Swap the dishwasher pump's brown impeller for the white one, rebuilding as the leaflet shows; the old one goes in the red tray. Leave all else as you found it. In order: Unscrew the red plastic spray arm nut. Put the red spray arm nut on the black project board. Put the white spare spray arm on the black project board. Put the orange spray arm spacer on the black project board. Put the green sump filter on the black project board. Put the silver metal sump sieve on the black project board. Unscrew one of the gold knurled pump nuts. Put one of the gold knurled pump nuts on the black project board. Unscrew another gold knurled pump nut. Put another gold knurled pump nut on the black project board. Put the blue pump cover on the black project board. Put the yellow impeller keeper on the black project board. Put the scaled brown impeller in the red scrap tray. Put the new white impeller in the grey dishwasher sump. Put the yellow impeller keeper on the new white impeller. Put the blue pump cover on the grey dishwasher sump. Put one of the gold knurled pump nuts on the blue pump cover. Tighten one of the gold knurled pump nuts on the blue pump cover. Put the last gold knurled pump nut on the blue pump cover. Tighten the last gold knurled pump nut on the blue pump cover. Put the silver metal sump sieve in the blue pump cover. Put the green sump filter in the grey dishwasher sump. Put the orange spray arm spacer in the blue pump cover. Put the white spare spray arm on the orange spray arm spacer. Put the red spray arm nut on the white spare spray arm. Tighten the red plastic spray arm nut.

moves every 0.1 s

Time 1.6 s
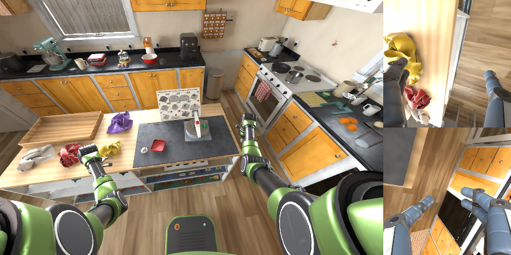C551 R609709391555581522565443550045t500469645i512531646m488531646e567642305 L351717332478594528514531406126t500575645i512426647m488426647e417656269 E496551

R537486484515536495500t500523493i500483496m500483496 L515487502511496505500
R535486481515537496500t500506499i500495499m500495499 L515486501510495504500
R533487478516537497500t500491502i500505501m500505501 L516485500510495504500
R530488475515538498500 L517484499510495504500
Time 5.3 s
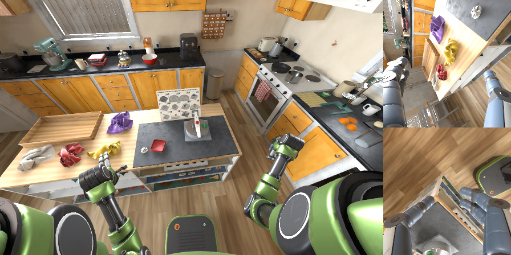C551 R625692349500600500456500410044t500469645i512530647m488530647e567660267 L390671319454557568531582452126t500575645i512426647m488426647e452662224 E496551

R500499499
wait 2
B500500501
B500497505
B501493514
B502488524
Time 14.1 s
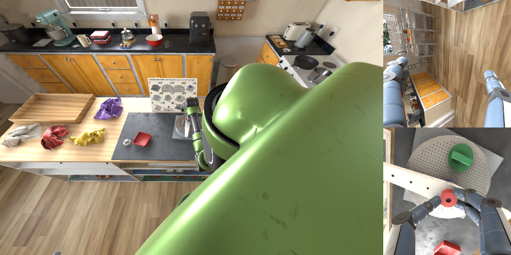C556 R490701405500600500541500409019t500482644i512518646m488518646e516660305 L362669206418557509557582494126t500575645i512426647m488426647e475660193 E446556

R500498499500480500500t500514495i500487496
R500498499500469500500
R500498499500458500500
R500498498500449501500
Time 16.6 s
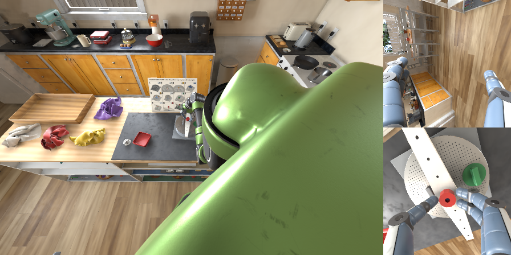C556 R491700404501600499587499451030t500476645i512524646m488524647e517658312 L362669206418557509557582494126t500575645i512426647m488426647e475660193 E446556

R500499500502570500500
R499499501502551500500t500499501
hold
R500499500
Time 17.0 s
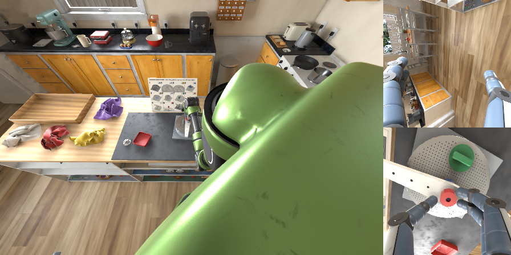C556 R491700405500600499542500409032t500475646i512524646m488524647e516660306 L362670206418557509557582494126t500575645i512426647m488426647e475660193 E446556

hold
hold
hold
R501499498500499500500t500506500i500495500m500495500
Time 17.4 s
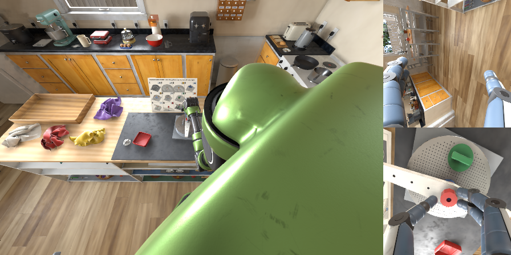C556 R490700405500600500540500408032t500475646i512524646m488524647e516660306 L362669206418557509557582494126t500575645i512426647m488426647e475660193 E446556

R501499498500498500500
R501499499500497500500t500506500m500495500
R500499499500495500500t500504500i500495500m500495500
R500499499500493500500t500503499i500499500m500497499
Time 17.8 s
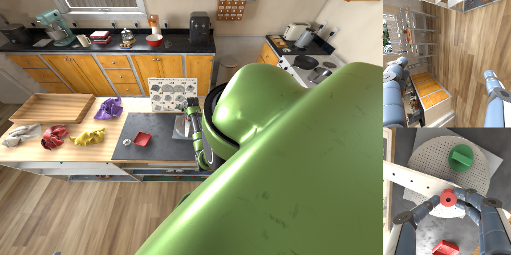C556 R491700405500600500543500410022t500480646i512519647m488520647e516660306 L362669206418557509557582494126t500575645i512426647m488426647e475660193 E446556

R500499499500491500500t500507497i500496499m500495498
R500499499500483500500t500510496i500494498m500492497
R500499499500474500500
R500499498500457500500t500506498i500496498m500495498
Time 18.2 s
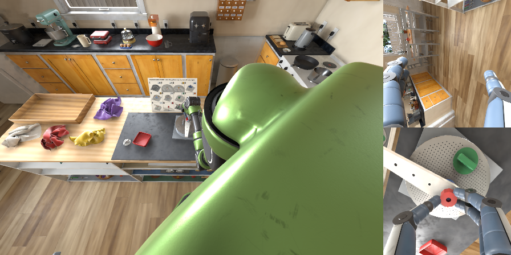C556 R490700405501600499557499418020t500482645i512519646m488520647e516660307 L362669206418557509557582494126t500575645i512426647m488426647e475660193 E446556

R500499498500443501500
R500499498500432501500
R500499498500428501500
R500498498500426501500t500508497i500496499m500494498
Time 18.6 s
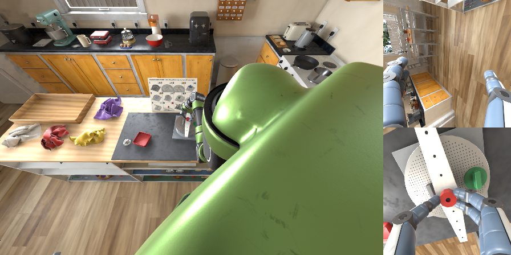C556 R490701404501600500599499483021t500481645i512519646m488519646e517657315 L362669206418557509557582494126t500575645i512426647m488426647e475660193 E446556

R500498498500430501500t500509497i500495499m500493498
R500498498500449502500
Ri500494498
R501498499499489501500
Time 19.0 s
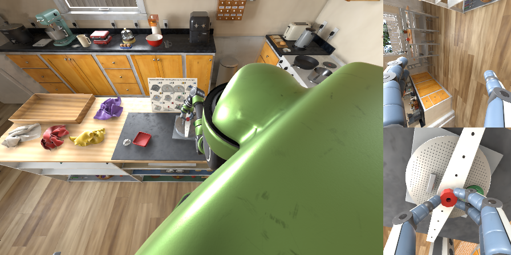C556 R490700404500600500593500537020t500482645i512519646m488519646e516653324 L362669206418557509557582494126t500575645i512426647m488426647e475660192 E446556

hold
hold
Rt500505498i500497499m500495499
R500499499501501500500t500503499i500498499m500497499
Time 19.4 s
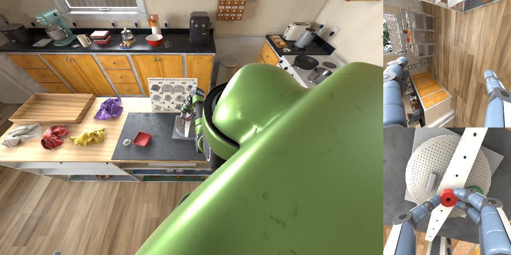C556 R490700404500600499592501538020t500481645i512519646m488520646e516653325 L362669206418557509557582494126t500575645i512426647m488426647e475660193 E446556

R500499499501503500500t500501500i500499500m500499500
R500499499500512500500t500499500i500501500m500501500
R500499499500525500500t500497500i500503500m500503500
R500499500500541500500t500496500i500504500m500504500
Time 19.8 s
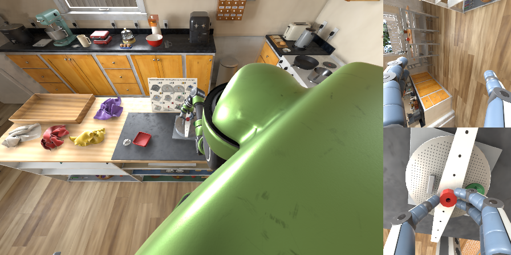C556 R490700404500600500598500522025t500479645i512521646m488522647e516654324 L362669206418557509557582494126t500575645i512426647m488426647e475660193 E446556

R501499500500556500500i500504500
R501499500500566500500t500497500
R501499499501571500500t500498500i500501500
R500499499501573500500t500498500
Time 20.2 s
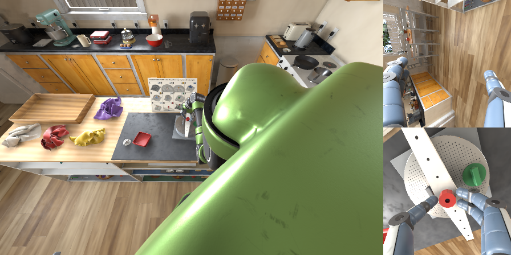C556 R491701404501600499587499451031t500475646i512524646m488524647e517658313 L362669206418557509557582494126t500575645i512426647m488426647e475660193 E446556

R500498499502573500500
R500498501502561500500
R499498501502539500500
Ri500501501
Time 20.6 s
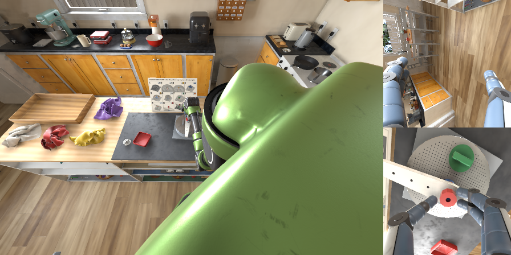C556 R491700405500600499542500409032t500474646i512524646m488524647e516660306 L362670206418557509557582494126t500575645i512426647m488426647e475660193 E446556

hold
hold
R501499499
Rt500504500i500495500m500495500
R501499499500499500500t500505500i500494500
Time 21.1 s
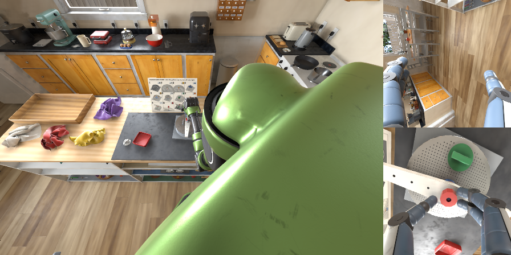C556 R490700405500600500539500408033t500474646i512525647m488524647e516660306 L362669206418557509557582494126t500575645i512426647m488426647e475660193 E446556

R501499499500498500500t500505500i500494500m500495500
R501499499500496500500t500505500i500494500m500499500
R500499499500495500500t500502499i500498499m500498499
R500499499500493500500t500504498i500496498m500495498
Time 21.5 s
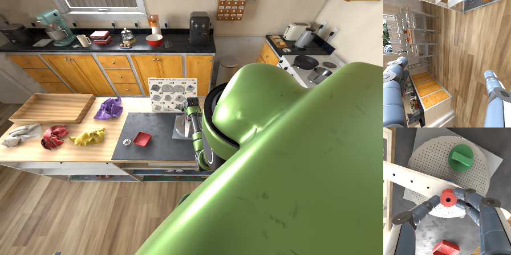C556 R491700405500600500543500410023t500480646i512519647m488521647e516660306 L362669206418557509557582494126t500575645i512426647m488426647e475660193 E446556

R500499499500491500500t500507497i500494497m500493498
R500499499501484500500
R500499499501474500500t500507498i500493498m500493498
R500499498500457500500
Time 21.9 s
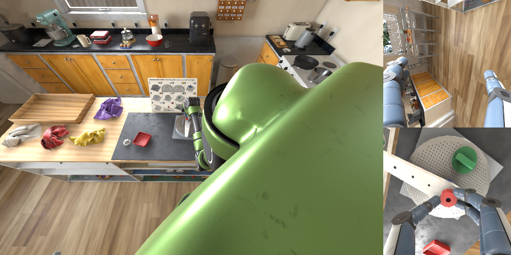C556 R490700405500600500553500415021t500481645i512519646m488520646e516660306 L362669206418557509557582494126t500575645i512426647m488426647e475660193 E446556

R500499498500442500500t500507498m500493498
R500499498500432501500t500508497
R500499498500428501500
R500499498500426501500
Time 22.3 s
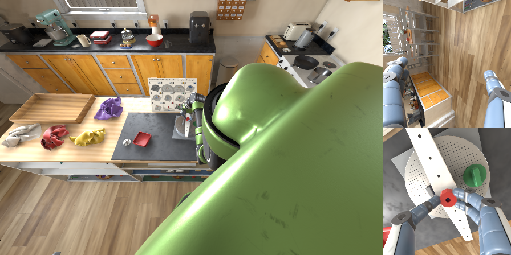C556 R490700404501600500596499473020t500481645i512518646m488519646e517657315 L362669206418557509557582494126t500575645i512426647m488426647e475660193 E446556

R500499498500430501500
R500498498499449501500
R500498499499472501500
hold
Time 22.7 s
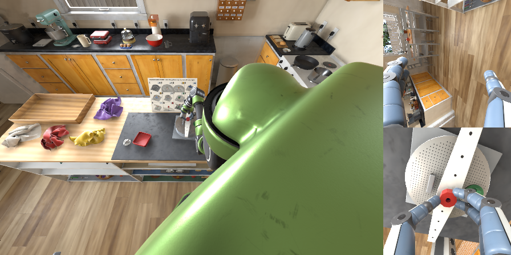C556 R490700404500600500593500536020t500481644i512518646m488519646e516653324 L362669206418557509557582494126t500575645i512426647m488426647e475660192 E446556

hold
hold
hold
R500499499500502500500t500504499i500497499m500496499
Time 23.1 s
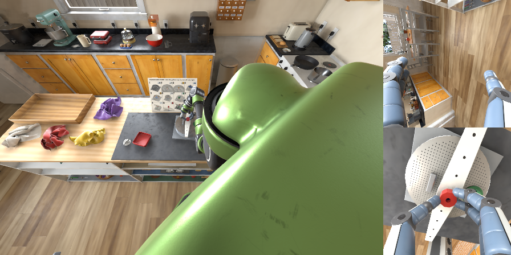C556 R490700404500600500593500538020t500481644i512518646m488519646e516653325 L362669206418557509557582494126t500575645i512426647m488426647e475660193 E446556

R500499499500506500500t500499500i500499500m500499500
R500499499500518500500t500498500i500502500m500501500
R500499499501532500500t500497500i500503500m500503500
R500500499501549500500t500497500i500504500m500504500
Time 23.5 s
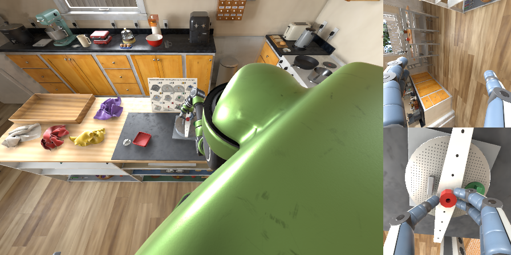C556 R490700404500600500599500516026t500478645i512520646m488522647e517654323 L362669206418557509557582494126t500575645i512426647m488426647e475660192 E446556

R500499499501562500500t500498500
R501499499500569500500i500503500
R501498499501572500500t500499500
R500499500501573500500t500498501i500502500
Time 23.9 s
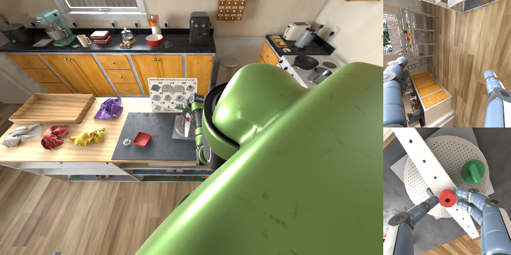C556 R491701404501600498582498442030t500476645i512523647m488524647e517658312 L362669206418557509557582494126t500575645i512426647m488426647e475660193 E446556

R500499500502570500500
R500498501502550501500
R500498501503528501500
hold
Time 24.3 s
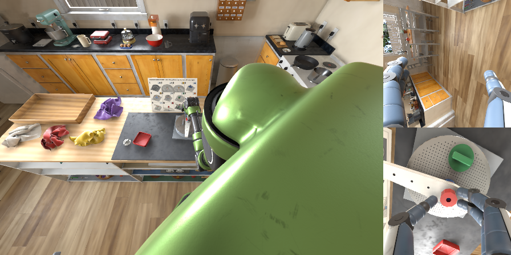C556 R491700405499600500541500409032t500475646i512524647m488524647e516660306 L362670206418557509557582494126t500575645i512426647m488426647e475660193 E446556

hold
hold
hold
R500499498500499499500t500505500i500495500m500495500
R500499498499498499500
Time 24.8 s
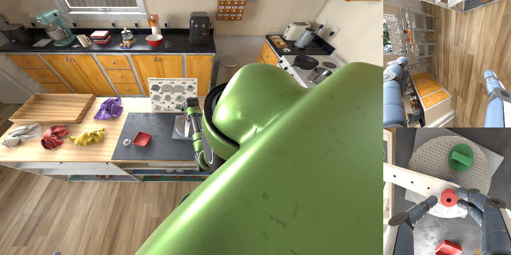C556 R490700405500600501540501408030t500476646i512524647m488523647e516660305 L362669206418557509557582494126t500575645i512426647m488426647e475660193 E446556

R500499498499496500500t500505500i500495500m500495500
R501499499500495500500t500505500i500495500m500495500
R501499499500493500500t500503499i500498499m500498499
R500499499500491500500t500506497i500496498m500495498
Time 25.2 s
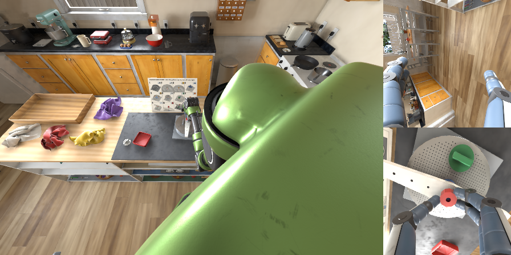C556 R490700405500600500544500410022t500480646i512519647m488520647e516660306 L362669206418557509557582494126t500575645i512426647m488426647e475660193 E446556

R500500499500483500500t500509496i500493497m500493497
R500499499500474500500i500494498
R500499499500457500500t500508498
R500499498500443500500t500506499i500496499m500495499
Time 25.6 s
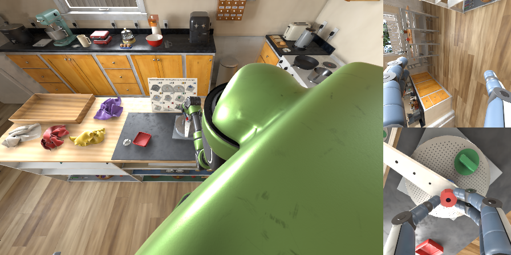C556 R490700405501600500566499425021t500481645i512519646m488519646e517659308 L362669206418557509557582494126t500575645i512426647m488426647e475660193 E446556

R500499498500432501500t500506498
R500499498500428501500t500508498i500495499m500494499
R500499498500426501500t500509497i500494498m500493498
R501499498500430501500
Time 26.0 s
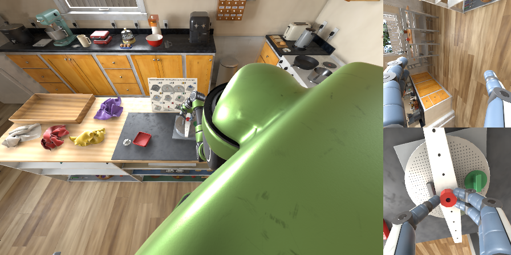C556 R490700404501600500600499494021t500481645i512519646m488519647e517656318 L362669206418557509557582494126t500575645i512426647m488426647e475660193 E446556

R500499498499449501500
R500499499499472501500
hold
hold
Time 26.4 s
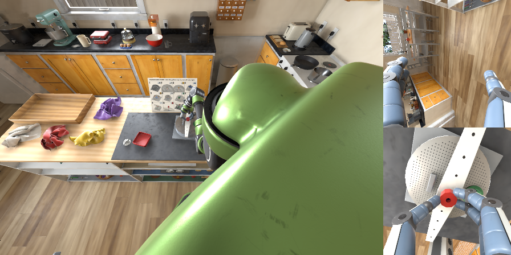C556 R490700404500600500593500537021t500481645i512519646m488519647e516653325 L362669206418557509557582494126t500575645i512426647m488426647e475660193 E446556

hold
hold
R500499499500502500500t500504499i500497499m500496499
R500499499500506500500t500499500i500499500m500499500
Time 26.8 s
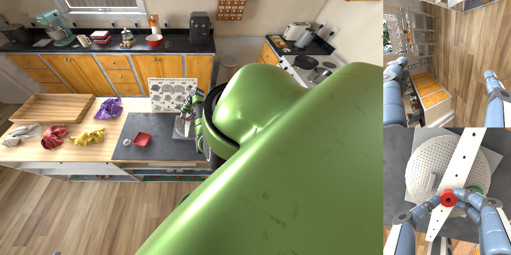C556 R490700404500600500593500537021t500481645i512519646m488520647e516653325 L362669206418557509557582494126t500575645i512426647m488426647e475660193 E446556

R500499499500518500500t500498500i500501500m500501500
R500499500500532500500t500497500i500503500m500503500
R501499499500549500500t500497500i500504500m500504500
R501499500501561500500t500497500i500504500
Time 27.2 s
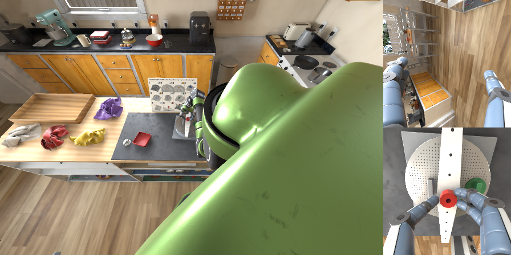C556 R490700404501600499600499499028t500477645i512522646m488523647e517655320 L362669206418557509557582494126t500575645i512426647m488426647e475660192 E446556

R501499499501569500500t500497500i500502500
R500499499501572500500i500501500
R500499499501573500500i500501500
R500499500502570500500
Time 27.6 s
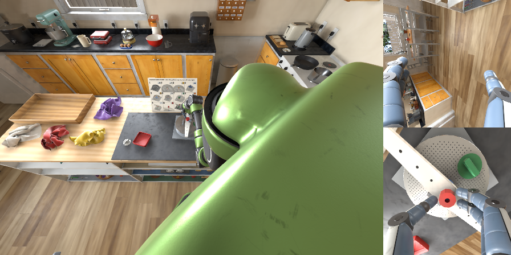C556 R491701404501600498568498427032t500475645i512524646m488524647e517659310 L362669206418557509557582494126t500575645i512426647m488426647e475660193 E446556

R500498501503550500500
R500498501503528500500
hold
hold
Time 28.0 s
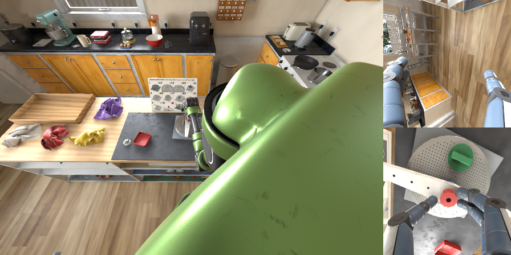C556 R491700405500600500540500408032t500475645i512524646m488524647e516660306 L362669206418557509557582494126t500575645i512426647m488426647e475660193 E446556

hold
hold
R500499499500499500500t500505500i500496500m500494499
R500499499500498500500
R500499499500496500500i500496500m500495500
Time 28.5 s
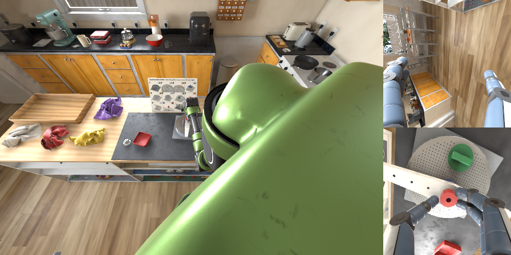C556 R490700405500600500540500408026t500478645i512522646m488521646e516660305 L362669206418557509557582494126t500575645i512426647m488426647e475660193 E446556

R501499499500495500500t500504500i500496500m500501500
R501499499500493500500t500504500i500496500m500501500
R501499499500491500500t500501500i500499500m500498500
R500499499500483500500t500504498i500497499m500494499
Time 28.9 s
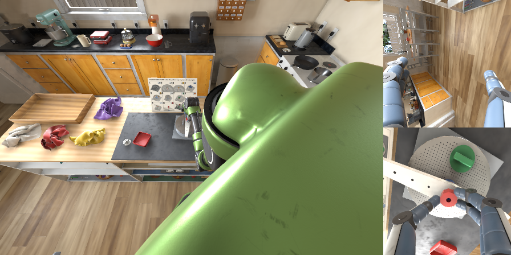C556 R490700405500600500545500411023t500480646i512520647m488522647e516660306 L362669206418557509557582494126t500575645i512426647m488426647e475660193 E446556

R500500498500474500500t500508497i500494498m500492498
R500500498499457500500t500509496i500493497
R500499498499443500500t500508497i500494498
R500499498500432501500t500507498i500495499m500495499
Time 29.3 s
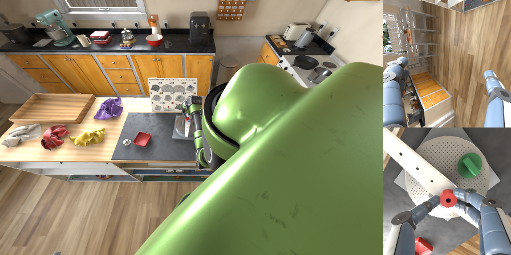C556 R490700405501600500578499438021t500480645i512519646m488519646e517659310 L362669206418557509557582494126t500575645i512426647m488426647e475660193 E446556

R500499498500428501500t500508498m500495499
R500499498500426501500t500509497i500494498m500494498
R500499498500430501500t500510497m500493498
R500499498499449501500
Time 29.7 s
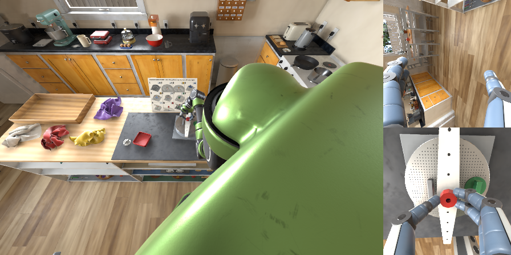C556 R490700404501600501599499514021t500481645i512519646m488519646e517655321 L362669206418557509557582494126t500575645i512426647m488426647e475660193 E446556

R500499498499472501500
R501499499499489501500
hold
Rt500506499i500496499m500495499
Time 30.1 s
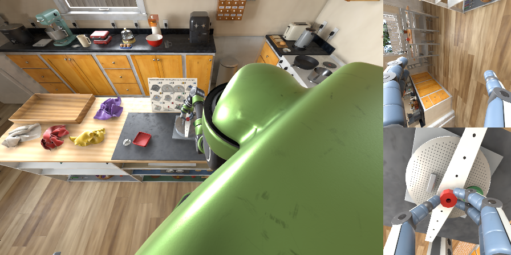C556 R490700404500600500593500538021t500481645i512519646m488519647e516653325 L362669206418557509557582494126t500575645i512426647m488426647e475660193 E446556

Rt500506498
R500499499500501500500t500503499i500498499m500498499
R500499499500503500500t500501500i500499500m500499500
R500499499500511500500t500499500i500501500m500501500
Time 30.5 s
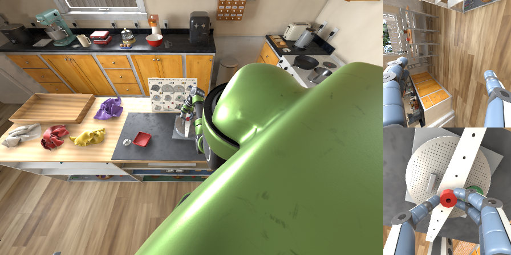C556 R490700404500600500593500536023t500480645i512520646m488520647e516653325 L362669206418557509557582494126t500575645i512426647m488426647e475660193 E446556

R500499499500525500500t500497500i500503500m500503500
R501500499500541499500t500496500i500504500m500504500
R501499499500556500500i500503500
R501499499500566500500i500502500
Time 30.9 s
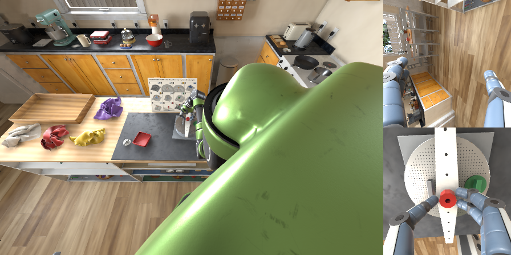C556 R490701404501600499599499490030t500476646i512523646m488524647e517655319 L362669206418557509557582494126t500575645i512426647m488426647e475660193 E446556

R500498499501571500500t500499500
R500499500501573500500t500499500i500501500
R500499500502573500500
R500498501502561500500t500499500i500501500
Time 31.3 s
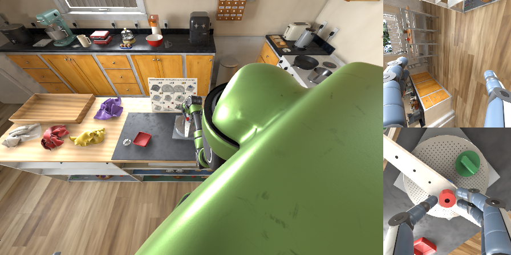C556 R491701404500600498560498420032t500475646i512524646m488524647e517659309 L362669206418557509557582494126t500575645i512426647m488426647e475660193 E446556

R500498501503539500500
hold
hold
hold
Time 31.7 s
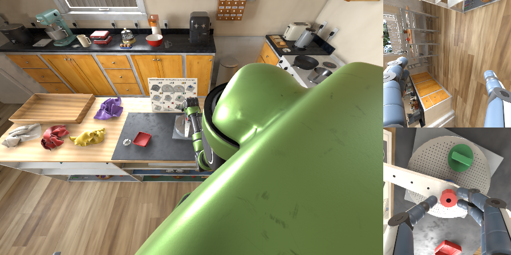C556 R491700405500600500539500408033t500474646i512524646m488524647e516660305 L362669206418557509557582494126t500575645i512426647m488426647e475660193 E446556

R500499499500500500500
Rt500504500i500496500m500495500
R500499499500499500500t500505500m500494500
R500499499500498500500t500505500i500495500m500494500
R501499499500496500500t500505500i500495500m500495500
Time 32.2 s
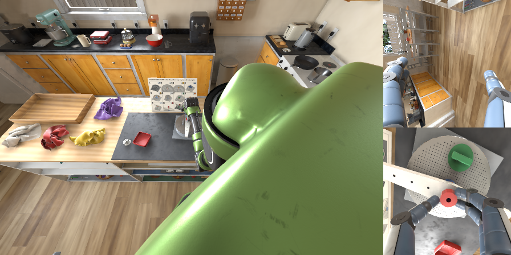C556 R490700405500600500540500408025t500479646i512521646m488520647e516660306 L362669206418557509557582494126t500575645i512426647m488426647e475660193 E446556

R501499499500495500500t500504500i500495500m500499499
R501499499500493500500t500503499i500499500m500496499
R500500499500491500500t500506497i500496498m500494497
R500500499500483500500t500510496i500493497m500491497
